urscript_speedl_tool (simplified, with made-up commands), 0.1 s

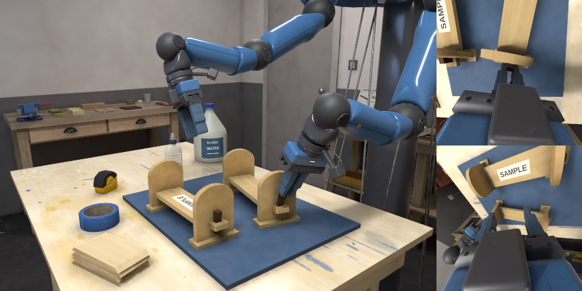R -59 177 871, 27 94 -22, -44 33 84, 60. L 159 305 785, -33 89 31, 91 21 35, 13. Base. Camera 412, 0 24 97, 100 2 0

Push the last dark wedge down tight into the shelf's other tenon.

right: speedl(in_tool([0.000, 0.000, 0.000, 0.00, 0.00, 0.00]), a=5)
right: rq_move(91)
left: speedl(in_tool([-0.007, -0.025, 0.029, -0.50, -0.03, -0.17]), a=5)
left: rq_move(255)
set_base([0.000, 0.000, 0.00])
